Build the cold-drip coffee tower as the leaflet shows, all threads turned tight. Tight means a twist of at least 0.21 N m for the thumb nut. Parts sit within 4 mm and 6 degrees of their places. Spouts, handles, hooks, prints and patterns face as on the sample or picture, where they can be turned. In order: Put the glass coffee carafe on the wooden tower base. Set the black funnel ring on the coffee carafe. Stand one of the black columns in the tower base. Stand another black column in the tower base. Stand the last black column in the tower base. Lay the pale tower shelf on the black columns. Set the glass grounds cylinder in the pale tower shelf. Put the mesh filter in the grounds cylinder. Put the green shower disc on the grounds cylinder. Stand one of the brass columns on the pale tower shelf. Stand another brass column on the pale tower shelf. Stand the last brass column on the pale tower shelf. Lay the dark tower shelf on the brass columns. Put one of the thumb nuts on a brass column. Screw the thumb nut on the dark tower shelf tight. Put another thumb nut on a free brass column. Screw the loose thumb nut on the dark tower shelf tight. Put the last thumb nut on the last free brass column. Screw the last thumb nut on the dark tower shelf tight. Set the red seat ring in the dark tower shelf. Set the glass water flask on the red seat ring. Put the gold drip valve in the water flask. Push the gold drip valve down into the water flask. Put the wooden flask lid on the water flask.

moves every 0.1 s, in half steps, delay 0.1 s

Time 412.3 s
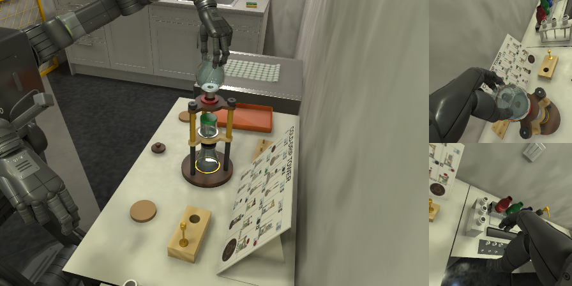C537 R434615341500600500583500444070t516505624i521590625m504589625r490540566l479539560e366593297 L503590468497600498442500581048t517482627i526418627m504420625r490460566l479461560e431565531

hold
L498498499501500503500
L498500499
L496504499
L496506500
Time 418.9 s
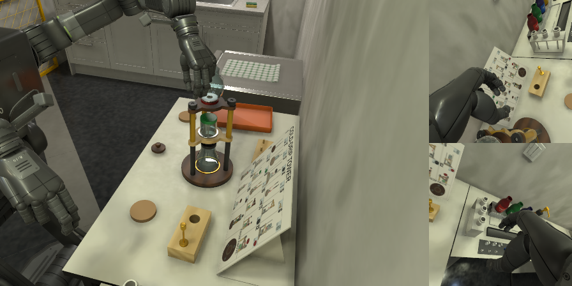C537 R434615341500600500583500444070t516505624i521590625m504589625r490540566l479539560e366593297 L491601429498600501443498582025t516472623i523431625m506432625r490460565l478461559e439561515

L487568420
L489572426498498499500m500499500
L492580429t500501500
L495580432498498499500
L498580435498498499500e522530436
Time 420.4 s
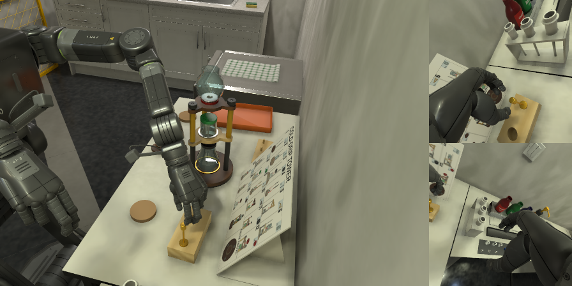C537 R434615341500600500583500444070t516505624i521590625m504589625r490540566l479539560e367593297 L489660378499600500442499582034t515478624i523429626m506429625r490460566l478461560e450587469

L499498504
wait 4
L499498504
hold
hold
hold
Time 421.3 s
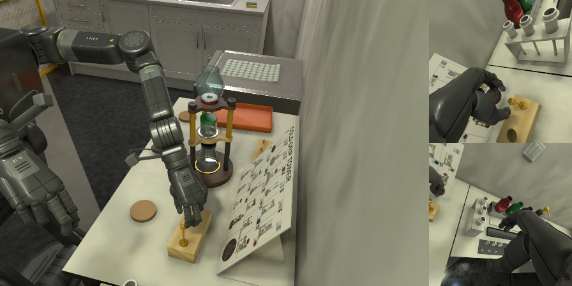C537 R434615341500600500583500444070t516505624i521590625m504589625r490540566l479539560e366593297 L490660378500600501442500582034t515478624i523429626m506429625r490460566l478461560e450587469

L499514504e498500495
L499528504e498512493
L499534502e498522495
L499530502e499522491
L499514502
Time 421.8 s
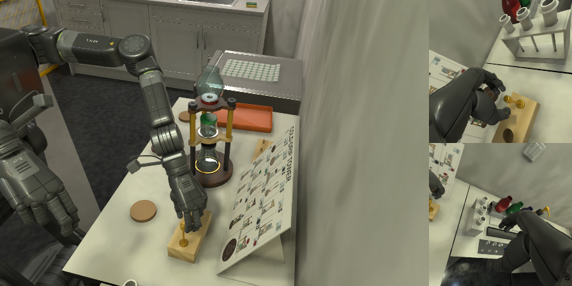C537 R434615341500600500583500444070t516505624i521590625m504589625r490540566l479539560e366593297 L490666378500600500442500582034t515478624i523429626m506429625r490460566l478461560e450590467

hold
hold
hold
Lt505496501i499503500m498496500
Lt505493500i499506499
Lt505492500i500506499m498495501
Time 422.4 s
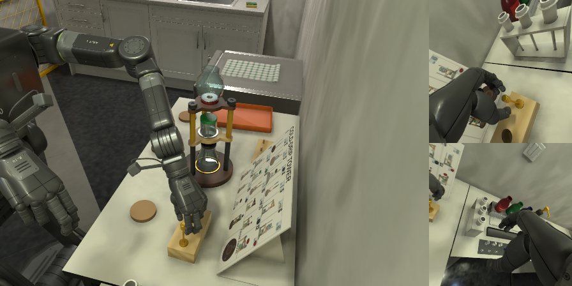C537 R434615341500600500583500444070t516505624i521590625m504589625r490540566l479539560e366593297 L490667378500600501442500582031t518474625i523431626m505426625r490460566l478461560e450591467

Lt502491499i500506499m499495501
Lt502491499i500506498m500495500
Lt501491499i500506499m500496500
Lt501491498i499506498m500496499
Lt501489497m500496500
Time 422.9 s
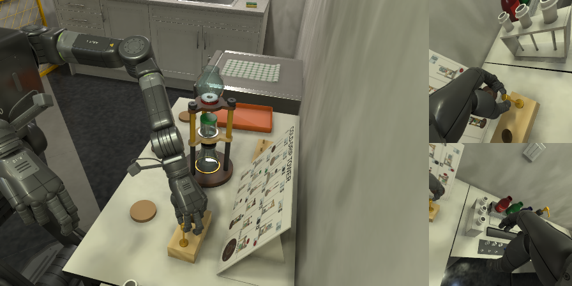C537 R434615341500600500583500444070t516505624i521590625m504589625r490540566l479539560e366593297 L490667378500600501442500582021t521464624i523438624m504419626r490460566l478461560e450590467

Lt502489497m500496500
Lm500495500
Lt502491498i500507498m500496500
Lt501492498
hold
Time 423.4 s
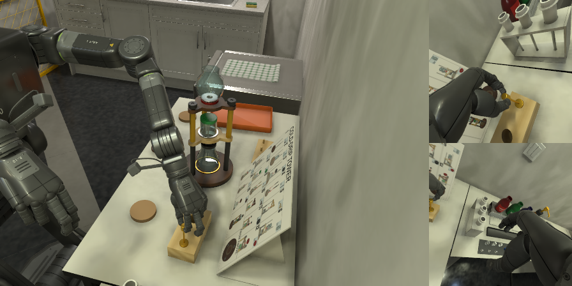C537 R434615341500600500583500444070t516505624i521590625m504589625r490540566l479539560e366593297 L490667378500600501442500582023t522462624i523436624m504413626r490460566l478461560e450590467

L499490504
L499474502498500499500
L499454502
L499442504
L499430508
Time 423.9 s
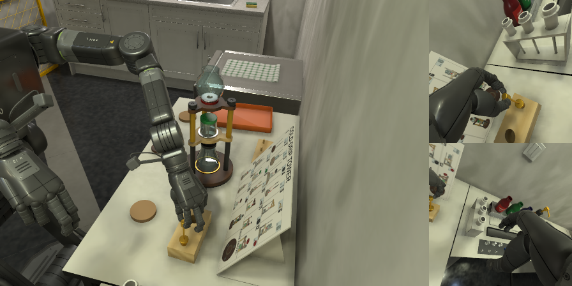C537 R434615341500600500583500444070t516505624i521590625m504589625r490540566l479539560e366593297 L490660378500600500442500582023t522462625i523436625m504413626r490460566l478461560e450586469

L498416516e499450521
L500406528
L502400541
L502400552500500500500
L504402559501502498500e491448559
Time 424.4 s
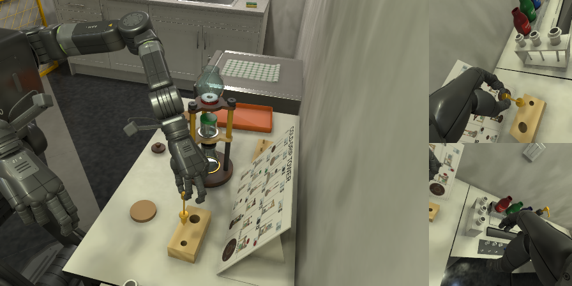C537 R434615341500600500583500444070t516505624i521590625m504589625r490540566l479539560e367594297 L490636386501600500442501582023t522462625i523436625m504413626r490460566l478461560e449573479

L502406563
L504408565
L504410565500500500500
L505410568
L505412568e481468553
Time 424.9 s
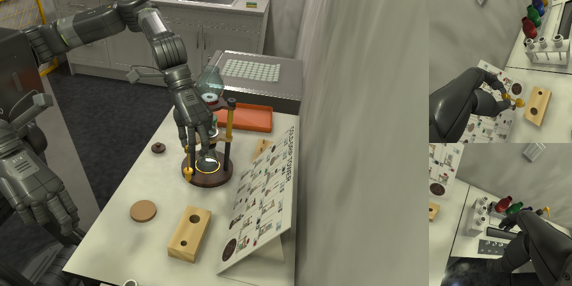C537 R434615341500600500583500444070t516505624i521590625m504589625r490540566l479539560e366593297 L492613403502600500443501582023t522462625i523436625m504413626r490460566l478461560e446564495

L504412570e478466549
L504414570501500498500
L506414570
L506412570501498498500
L506416570
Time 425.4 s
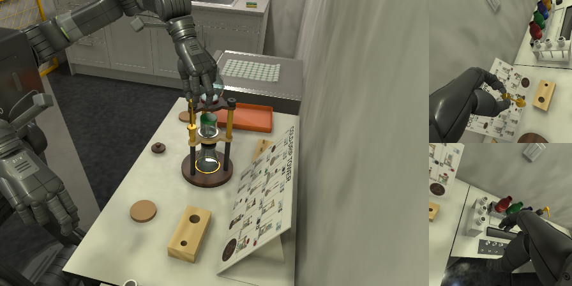C537 R434615341500600500583500444070t516505624i521590625m504589625r490540566l479539560e366593297 L493590421503600500443502582023t522462625i523436625m504413626r490460566l478461560e440557508

L510414572500496500500e476476530
L511414574500496500500e476474525
L511420574499498502500
L513424580497502503500
L517436587497504503500
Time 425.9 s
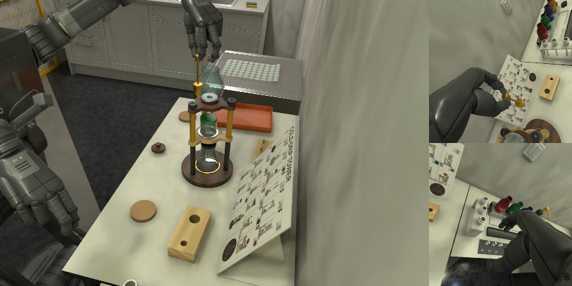C537 R434615341500600500583500444070t516505624i521590625m504589625r490540566l479539560e366593297 L496569440502600499441503581023t522462625i523436625m504413626r490460566l478461560e435552514

L522456596
L525476601499502502500e488504526
L527488601e488506526
L522498589500498500500
L515504563
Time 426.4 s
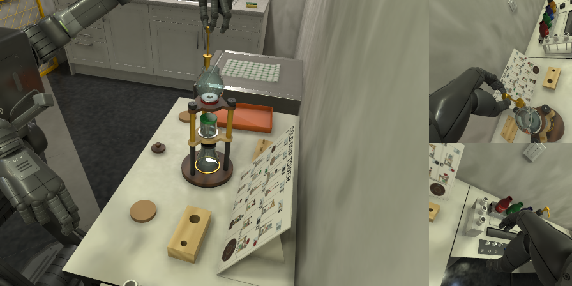C537 R434615341500600500583500444070t516505624i521590625m504589625r490540566l479539560e366593297 L503563465501600497442503582023t522462625i523436625m504413626r490460566l478461560e432554521

L508506535
L501502513
hold
hold
hold
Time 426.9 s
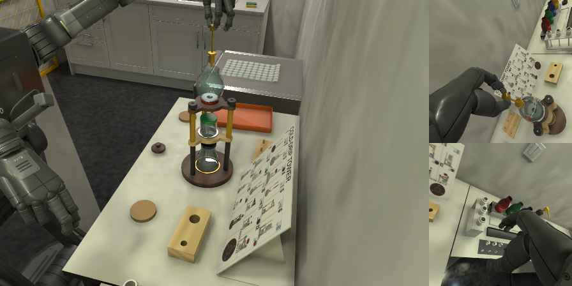C537 R434615341500600500583500444070t516505624i521590625m504589625r490540566l479539560e366593297 L504565469501600497442503581023t522462625i523436625m504413626r490460566l478461560e432555522

hold
hold
hold
L496496499
hold
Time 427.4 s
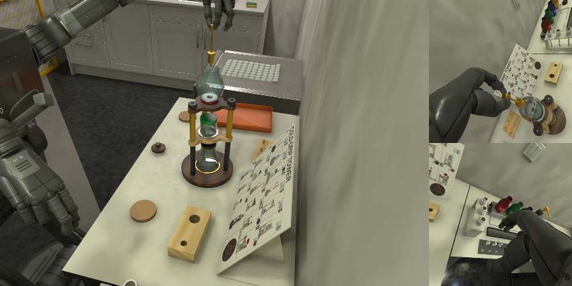C537 R434615341500600500583500444070t516505624i521590625m504589625r490540566l479539560e366593297 L504565469501600497442503581023t522462625i523436625m504413626r490460566l478461560e432555522

hold
hold
L498512499
L498528499
L497548501
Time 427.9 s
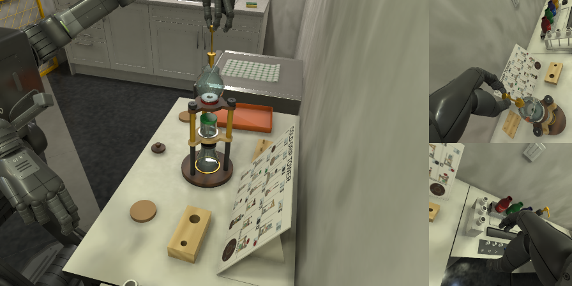C537 R434615341500600500583500444070t516505624i521590625m504589625r490540566l479539560e366593297 L504567469501600498442503581023t522462625i523436625m504413626r490460566l478461560e432556524

L497564503501500498500e495528532
L497574503e492530533
L496578500
L496576500503500499500
L497570501
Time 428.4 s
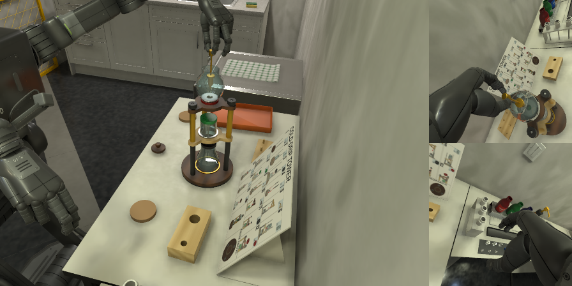C537 R434615341500600500583500444070t516505624i521590625m504589625r490540566l479539560e366593297 L504587469502600499442502582023t522462625i523436625m504413626r490460566l478461560e431565532

L498552499
L496532499
L496514500
hold
hold
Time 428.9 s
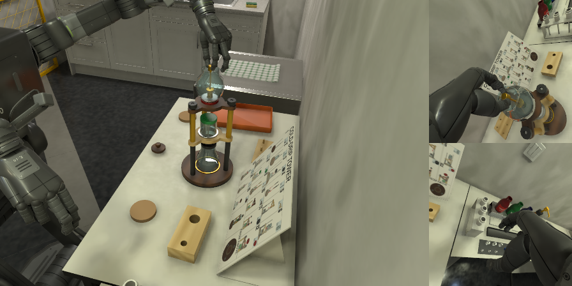C537 R434615341500600500583500444070t516505624i521590625m504589625r490540566l479539560e366593297 L504594469503600499442502581023t522462625i523436625m504413626r490460566l478461560e430569534

hold
Lt502505500i500497500
Lt504504500
Lt506503499
Lt502503500i500497500m500499500
Lt498502500i499497500
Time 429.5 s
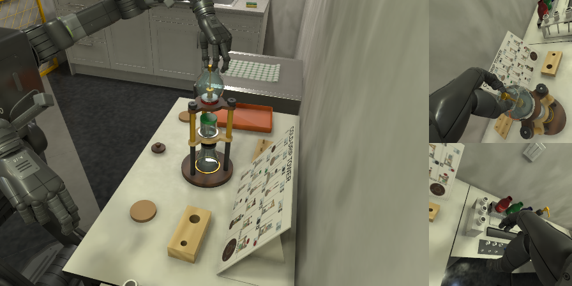C537 R434615341500600500583500444070t516505624i521590625m504589625r490540566l479539560e366593297 L504595469502600499442502581028t526466624i523434625m504413626r490460566l478461560e430569534

Lt496501501
Lt493501501i500499500
Lt496500501
Lt499500500
Lt502500500
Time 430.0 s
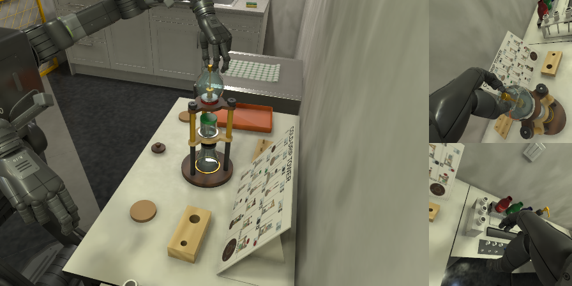C537 R434615341500600500583500444070t516505624i521590625m504589625r490540566l479539560e366593297 L504595469502600499442502581031t522467625i523431625m504412626r490460566l478461560e430569534

hold
Li499501501
hold
L498490499
L498480499i499500500
L497470501
L497468501t499500500e498482493
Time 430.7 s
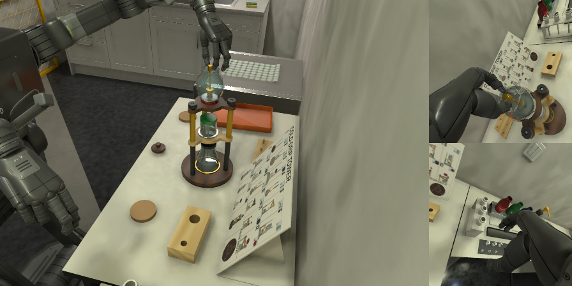C537 R434615341500600500583500444070t516505624i521590625m504589625r490540566l479539560e366593297 L504592469502600499442502582030t522467625i521432625m504412626r490460566l478461560e431568533

L496474500
L496486500
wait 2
Li500499500
Lt513494499i500489501m500496500r500500501
Lt535477489i502464497m500484500r500500517l500501504
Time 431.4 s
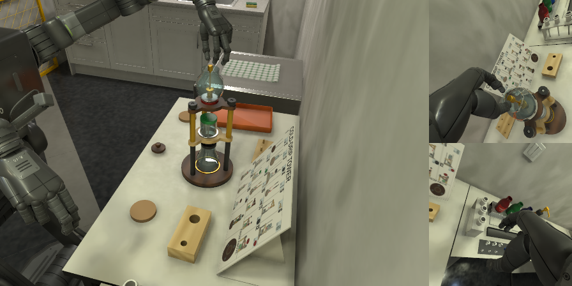C537 R434615341500600500583500444070t516505624i521590625m504589625r490540566l479539560e366593297 L504589469502600499442502581031t522467625i521431625m504412626r490460566l478461560e431565532

Lt543459473i504445486m500456492r496473548l497493529
Lt529447460i505441473m500447483r493422546l488457544
Lt498449458i503465479m500460481r493402515l479425525
Lt492470474m500478484l484426496
Lt491487490i500495495m501494494l494463487
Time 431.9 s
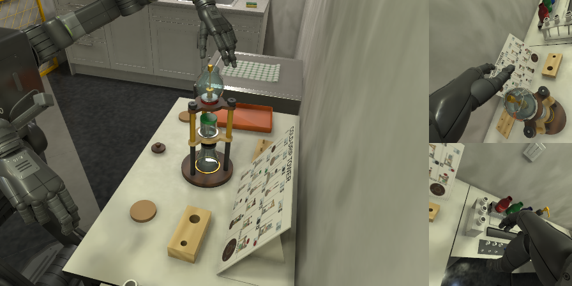C537 R434615341500600500583500444070t516505624i521590625m504589625r490540566l479539560e366593297 L504589469502600499442502582031t563404581i526362603m504354609r483375614l461405603e431565532

Lt497499500i497506507m500507506r500491492l499489491
Lt497513509i491537524m499544521r501519511l500505503
Lt489528513i491571527m500588504r504571512l507538513
Lt476539508i495579514m502592466r507595478l516572495
Lt464542495m503558449r506572453l516568467
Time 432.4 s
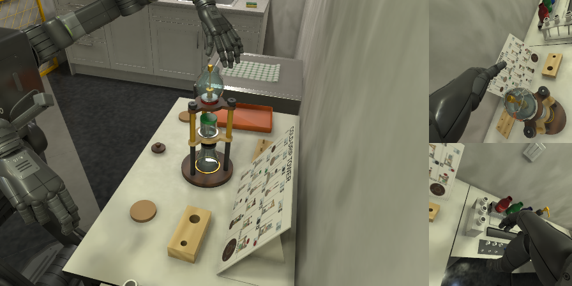C537 R434615341500600500583500444070t516505624i521590625m504589625r490540566l479539560e366593297 L504589469502600499442502582000t556413588i517411628m504420622r485410620l465407603e431565532

Lt468542492i501523497r504528454l505538460
Lt471542491i500509498r501504479l504509475
Lt473542489i499507498r500500492l504500493
L498498499t476540490l501500495
L498502495501500503500t474542489i498507498
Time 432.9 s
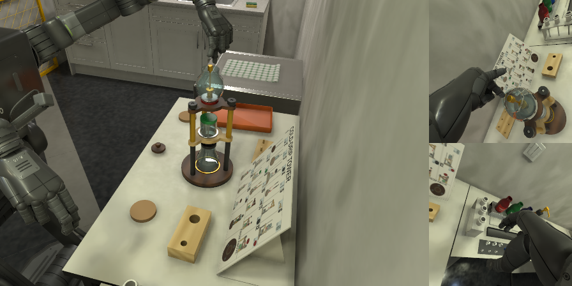C537 R434615341500600500583500444070t516505624i521590625m504589625r490540566l479539560e366593297 L504589469502600499442502581000t550413592i515440627m506456575r490460567l477462563e431565532

L495508490t487543485
L496514492501500503500t490532495i498503499
L497516497t496509498i498502499
L497514501t498506498i499504499
L497514501t498504499
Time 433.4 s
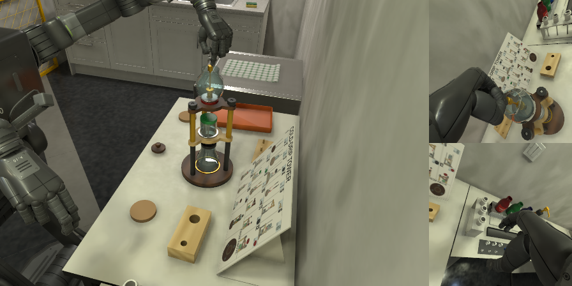C537 R434615341500600500583500444070t516505624i521590625m504589625r490540566l479539560e366593297 L504592468500600500442500582000t526453581i516448625m506456575r490460566l477462559e431567532

L497516501t497502500i499503499
L497514501i499502499
L497512501t498500500i500502499
L497514501t498500500i499499500
L497512501i499498501
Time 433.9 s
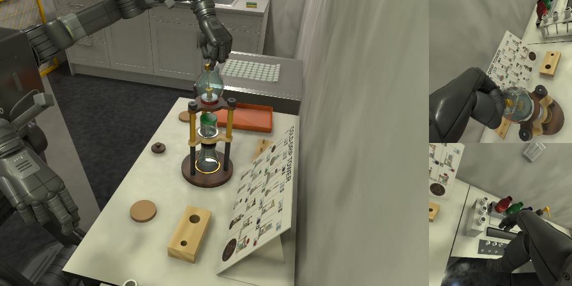C537 R434615341500600500583500444070t516505624i521590625m504589625r490540566l479539560e366593297 L504597468500600500442500582000t523456580i517451625m506456575r490460566l477462559e431569533

L497508501i500498501
L497504501i501503499
hold
Li500502499
Li500501500
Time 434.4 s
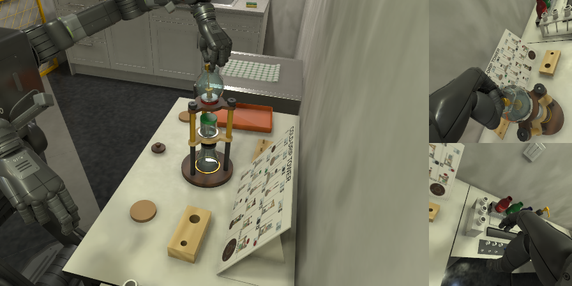C537 R434615341500600500583500444070t516505624i521590625m504589625r490540566l479539560e366593297 L504599468500600500442500581000t521456580i517452624m506456575r490460566l477462559e431569533

hold
L496494499i500501500
L498490499
L498484499
L497476501
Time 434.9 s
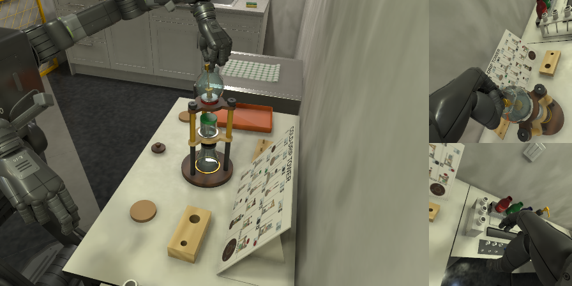C537 R434615341500600500583500444070t516505624i521590625m504589625r490540566l479539560e366593297 L504597468500600500442500582000t521456580i517452625m506456575r490460566l477462559e431569533

L497470501
L497468501
L496470499
L498472499e498484493
L498478499
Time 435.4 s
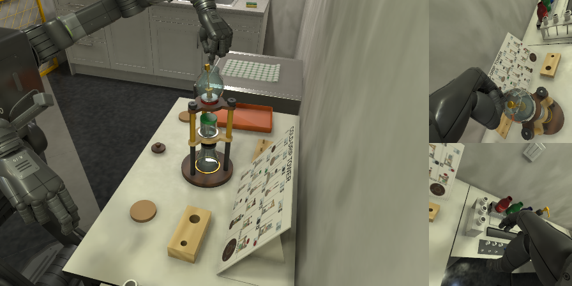C537 R434615341500600500583500444070t516505624i521590625m504589625r490540566l479539560e366593297 L504590468500600500442500581000t521456580i517452624m506456575r490460566l477462559e432566531

hold
hold
hold
L492502505
L486506510
L483510511
